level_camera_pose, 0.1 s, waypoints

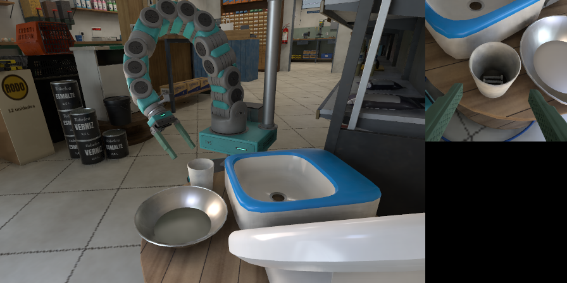R -105 310 709, 57 73 -39, -57 0 -82, 80. Camera 775, -1 37 93, 100 3 0
R474578427557573461443500418080

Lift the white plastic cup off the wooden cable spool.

R474579428555574462444500417080
